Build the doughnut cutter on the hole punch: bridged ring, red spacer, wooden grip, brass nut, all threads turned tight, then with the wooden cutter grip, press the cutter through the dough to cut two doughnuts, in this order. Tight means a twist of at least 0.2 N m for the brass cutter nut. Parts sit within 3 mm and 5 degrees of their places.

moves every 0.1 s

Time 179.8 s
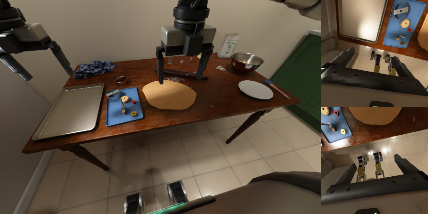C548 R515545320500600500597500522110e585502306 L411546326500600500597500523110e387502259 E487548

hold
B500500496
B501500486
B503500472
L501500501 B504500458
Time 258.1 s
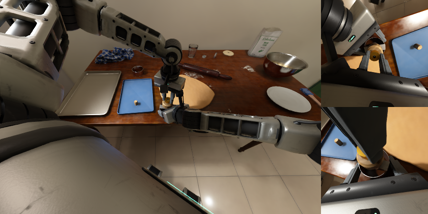C552 R507609334467566568590500543076e586549265 L508592333500600500418500558027e442510333 E530552

L499512500500555500500
L499512500500554500500
L499511500500554500500
L499511500500555500500
L499511500500555500500e501504501
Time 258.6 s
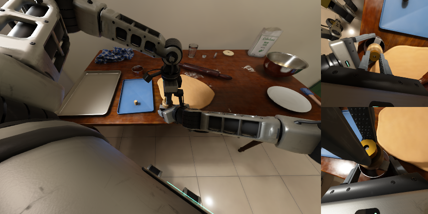C552 R507609333467566568590500543076e586548265 L508591333500600500506500600027e441511333 E530552

L499511500500554500500
L499511500500554500500
L499512500500555500500
L499512500500555500500e500507502
L499512500500555500500e500504501
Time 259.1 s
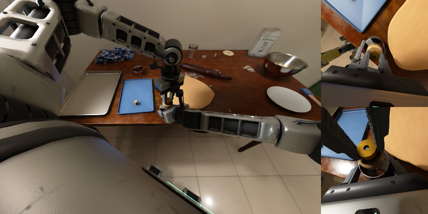C552 R507609333467566568590500543076e586549265 L508592332500600500588500548027e441512333 E530552

L499512500499554500500e500505501
L499512500499554500500e499506501
L499511500500555499500e499507501
L499511500500555499500e499507501
L499511500499554500500e500508502
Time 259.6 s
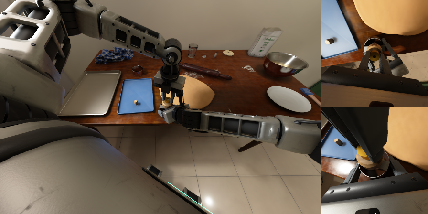C552 R507609334467566568590500543076e586549265 L508592333500600500587500451027e440513333 E530552

L499511500499554500500e500507501
L499511500499555500500e500506501
L499511500500550500500e500506501
L499511500499541500500e501504501
L499511500499528500500e501505501
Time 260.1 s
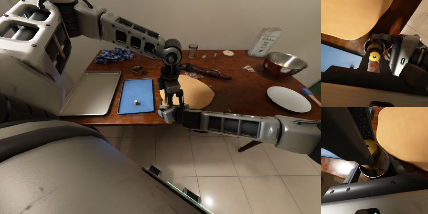C552 R507609334467566568590500543076e586549265 L508592333500600500519500402027e440514334 E530552

L499511500500513500500
hold
hold
L499506500
L499501500499500500510
hold
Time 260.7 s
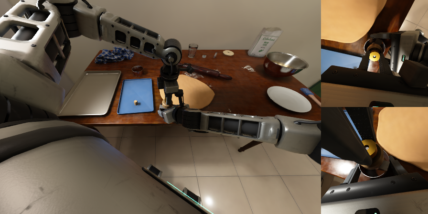C552 R507609333467566568590501543076e586549265 L508592332500600500512500401033e439514333 E530552

L500500500500500500500
hold
L500500500500498500500
L500500500500487500500
L500500500500473500500
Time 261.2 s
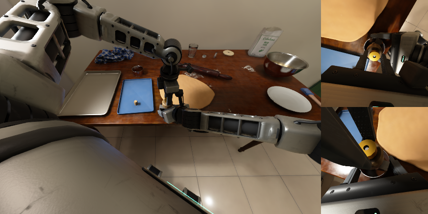C552 R507609333467566568590500543076e586548265 L508592332500600500520500402037e440514333 E530552

L500500500500459500500
L500501500500450500500e501498500
L500501500500447500500
L500500500500446500500
L500500500500446500500e502495499
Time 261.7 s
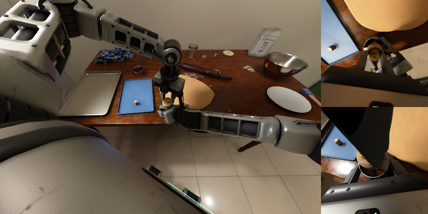C552 R507609333467566568590500543076e586549265 L508592332500600500589500455037e440514333 E530552

L500500500500446500500
L500500499500446500500
L500500500500446500500
L500500500500446500500e502497500
L500500500500446500500
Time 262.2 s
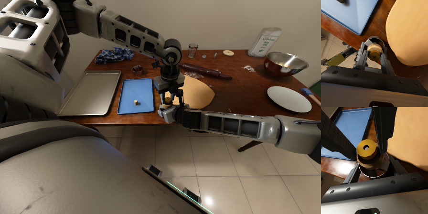C552 R507609333467566568590500543076e586549265 L508592332500600500586500552037e440512333 E530552

L500500500500446500500
L500501500500446500500e502496499
L500500500500446500500
L500500500500446500500
L500500500500446500500
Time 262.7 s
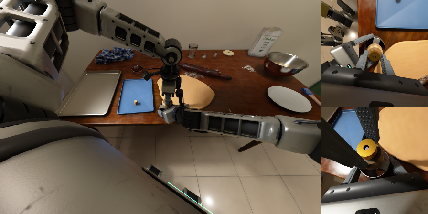C552 R507609333467566568590500543076e586548265 L508592332500600500501500600037e441510333 E530552

L500500500500446500500e502495499
L500500500500446500500
L500500500500446500500
L500500500500446500500e502494499
L500500500500446500500
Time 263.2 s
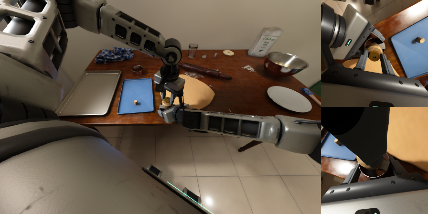C552 R507609333467566568590500543076e586548265 L508592332500600500422500562037e442507332 E530552

L500500499500446500500
L499500499500447500500
L500500500500455500500e499505501
L500500500500465500500
L500501500500480500500
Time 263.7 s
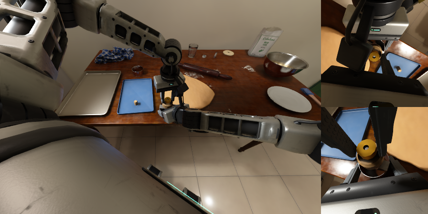C552 R507609333467566568590500543076e586548265 L508592332500600500405500470037e442508332 E530552

L500500500
hold
hold
L500500501
L501500502500500500463
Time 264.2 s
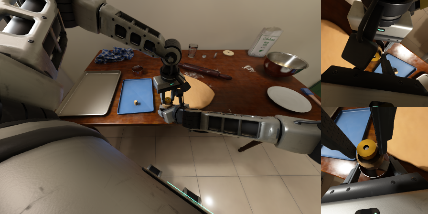C552 R507609333467566568590500543076e586549265 L508592332500600500407500464037e442508332 E530552

hold
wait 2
L500501500500501500500
L500505500500507500500
L500510500500514500500
L499511500500522500500
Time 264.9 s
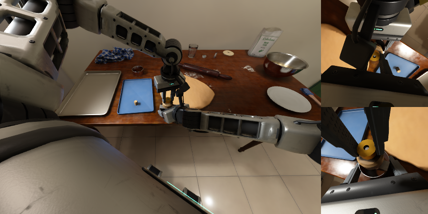C552 R507609334467566568590500543076e586549265 L508592333500600500403500474028e442508333 E530552

L499511500500531500500
L499511500500541500500
L499511500500549500500
L499511500500554500500
L499511500500555500500e501504501
